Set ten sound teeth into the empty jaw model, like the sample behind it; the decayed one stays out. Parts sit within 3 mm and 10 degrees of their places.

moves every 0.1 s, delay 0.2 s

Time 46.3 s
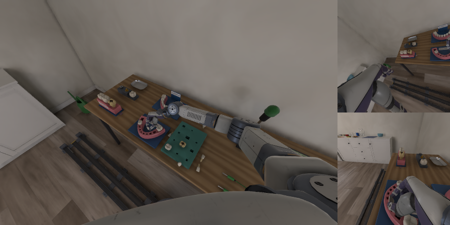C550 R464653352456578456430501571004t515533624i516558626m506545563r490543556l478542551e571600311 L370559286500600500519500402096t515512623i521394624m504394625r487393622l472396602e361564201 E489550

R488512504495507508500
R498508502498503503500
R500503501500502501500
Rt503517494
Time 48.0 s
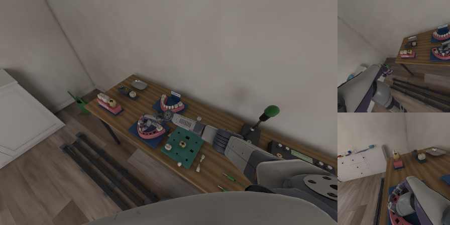C550 R453662354438564455442500581004t517533624i516558626m506545563r490543556l478542551e557610305 L370559286500600500519500402096t515512623i521394624m504394625r487393622l472396602e361564202 E489550

R500510500
R500507500
R500505500t500516495
hold
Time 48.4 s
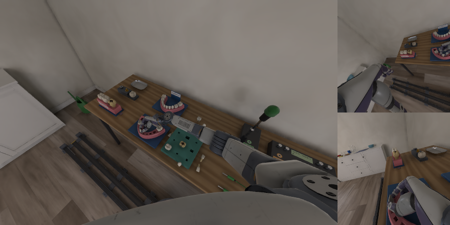C550 R453666354438564455442500581004t517533624i516558626m506545563r490543556l478542551e555611303 L370559286500600500519500402096t515512623i521394624m504394625r487393622l472396602e361564201 E489550

hold
hold
hold
Rt501509498i501492498
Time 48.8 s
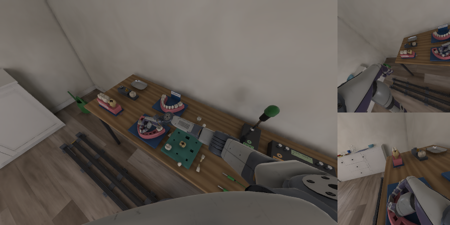C550 R453667354438564455442500581004t516533624i516558626m506545563r490543556l478542551e554612303 L370559286500600500519500402096t515512623i521394624m504394625r487393622l472396602e361564202 E489550

Rt501500500i500499500
Rt500498500i500502500
Rt500496500i500504500
Ri500503499
hold
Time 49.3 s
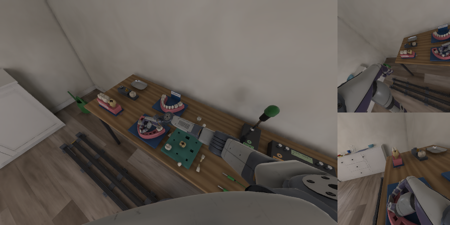C550 R453667354438564455442500581006t516531625i516559626m506545563r490543556l478542551e554612303 L370559286500600500519500402096t515512623i521394624m504394625r487393622l472396602e361564202 E489550

Rt499501500i499503500m500499505r500498504l501498502
Ri499502500m500499504r500499503l500499502
Rm500499508r500498507l501498505
Rr500499504l500499503
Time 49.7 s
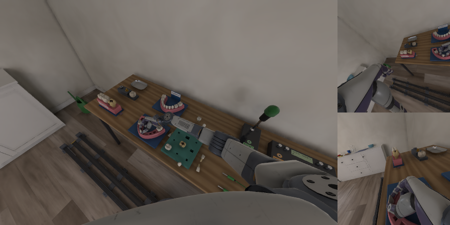C550 R453667354438564455442500581010t516528625i516562625m506544564r490543556l478541552e554612303 L370559286500600500519500402096t515512623i521394624m504394625r487393622l472396602e361564202 E489550

hold
Rm500500502r500500502l501499503
Rm500500502r500500502
R500499500t500496500i500504500m500500502r500500502
